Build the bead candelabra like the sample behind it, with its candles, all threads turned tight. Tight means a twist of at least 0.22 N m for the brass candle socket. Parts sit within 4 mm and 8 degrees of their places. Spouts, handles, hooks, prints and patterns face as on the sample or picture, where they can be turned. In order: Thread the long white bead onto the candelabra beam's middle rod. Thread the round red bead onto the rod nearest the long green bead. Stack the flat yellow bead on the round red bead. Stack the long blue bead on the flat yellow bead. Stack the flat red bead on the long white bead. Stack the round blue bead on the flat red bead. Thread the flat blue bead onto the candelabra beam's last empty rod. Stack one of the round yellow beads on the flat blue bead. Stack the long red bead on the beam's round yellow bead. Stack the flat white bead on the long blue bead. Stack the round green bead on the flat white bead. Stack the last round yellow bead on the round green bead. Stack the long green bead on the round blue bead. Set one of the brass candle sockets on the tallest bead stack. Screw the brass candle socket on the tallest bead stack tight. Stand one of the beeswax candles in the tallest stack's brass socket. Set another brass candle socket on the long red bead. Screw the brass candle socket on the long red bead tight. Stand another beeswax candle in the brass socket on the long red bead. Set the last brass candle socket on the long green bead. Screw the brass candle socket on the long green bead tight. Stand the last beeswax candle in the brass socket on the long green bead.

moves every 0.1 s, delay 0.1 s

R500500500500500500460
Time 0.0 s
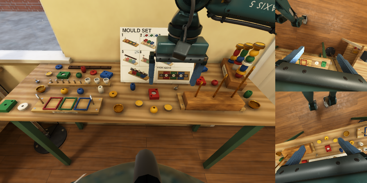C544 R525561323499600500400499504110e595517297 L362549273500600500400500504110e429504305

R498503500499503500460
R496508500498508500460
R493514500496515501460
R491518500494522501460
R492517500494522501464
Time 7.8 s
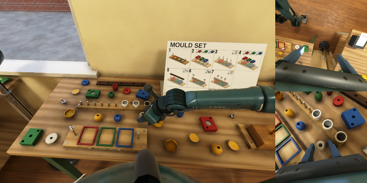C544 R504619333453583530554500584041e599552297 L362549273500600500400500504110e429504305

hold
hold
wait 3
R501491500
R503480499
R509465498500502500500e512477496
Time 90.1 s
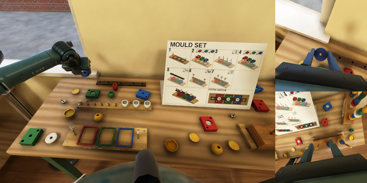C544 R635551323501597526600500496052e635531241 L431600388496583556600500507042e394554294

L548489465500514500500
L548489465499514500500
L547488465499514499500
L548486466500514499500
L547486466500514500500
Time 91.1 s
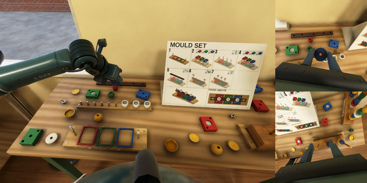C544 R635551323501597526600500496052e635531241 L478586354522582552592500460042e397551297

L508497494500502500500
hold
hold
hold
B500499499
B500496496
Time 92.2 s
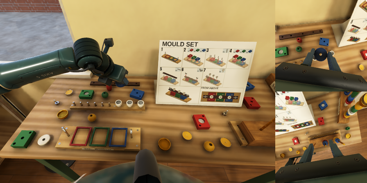C544 R635551323501597526600500496052e636531241 L483584351525583551590500456042e400550299

B497470471
B496467468
B496465466
B496463464
B496462463
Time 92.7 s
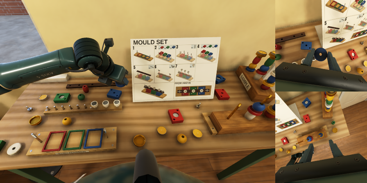C544 R635551323501597526600500496052e635531241 L483584351525583551590500456042e399550299

B495461462
B495461462
B495461463
B496463464
B496465466
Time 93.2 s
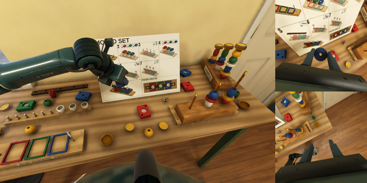C544 R635551323501597526600500496052e635531241 L483584351524583551590501456042e399550299

B497467468
B497470471
B497473474
B498477478
B498481482
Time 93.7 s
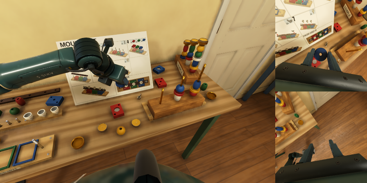C544 R635551323501597526600500496052e635531241 L483584351524583551590501456042e399550299

B499486486
B499491490
B500495495
hold
hold
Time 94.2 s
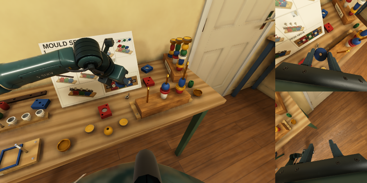C544 R635551323501597526600500496052e635531241 L483584351524583551590501456042e399550299

hold
hold
hold
L505498496500501500500
L512496491500503500500
L522491482500506500500
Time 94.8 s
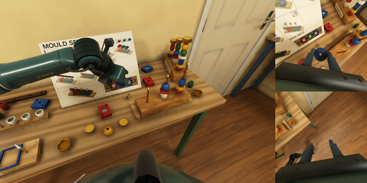C544 R635551323501597526600500496052e635531241 L484584350525583551590500456042e400550299

L530488476499509500500
L533486473499510500500
L531487475500510500500
L528493483500508500500
L523502493500505500500
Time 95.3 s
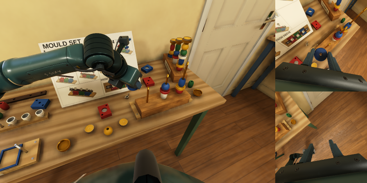C544 R635551323501597526600500496052e635531241 L498578339532583546582500443042e408548304

L516507502499503500500
L509508505
L504505504
hold
hold
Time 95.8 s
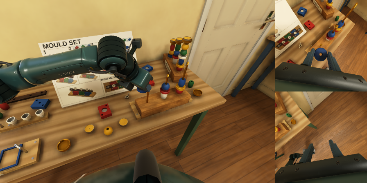C544 R635551323501597526600500496052e635531241 L506580339534583544579500439042e414550307

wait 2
L502500503
L505500506
L509500512
L511501516
L511503516
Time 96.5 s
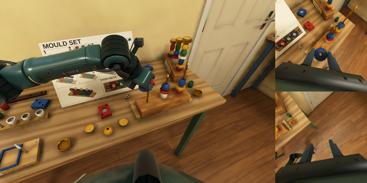C544 R635551323501597526600500496052e635531241 L508580341534583544579500439042e416550308

L510505512
L506507507
L502509503
L500510501
L499510500
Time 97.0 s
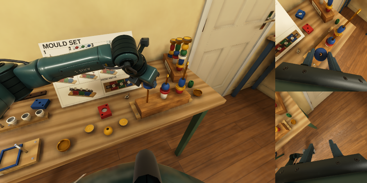C544 R635551323501597526600500496052e635531241 L511584347534583544579500439042e420551309

L500512500
L500516500
L500523500
L500528500e498510497
L500531500
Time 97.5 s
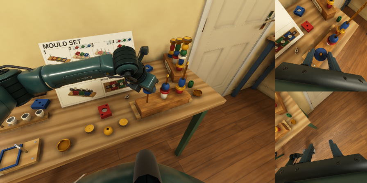C544 R635551323501597526600500496052e635531241 L511591347534583544579500439042e419555308

L500531500
L500527500
L499521500
L500514500
L500509500
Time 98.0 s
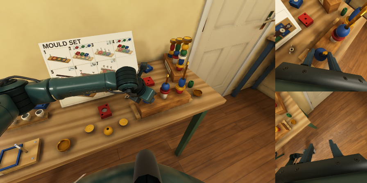C544 R635551323501597526600500496052e635531241 L511606347534583544579500439042e419561306

hold
hold
hold
L500500500500500500517
hold
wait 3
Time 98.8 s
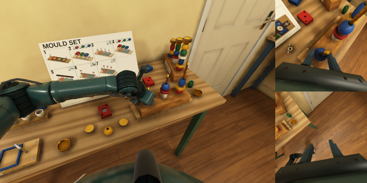C544 R635551323501597526600500496052e635531241 L511608347534583544579500439042e419563306

hold
hold
hold
L498496498
L495489495
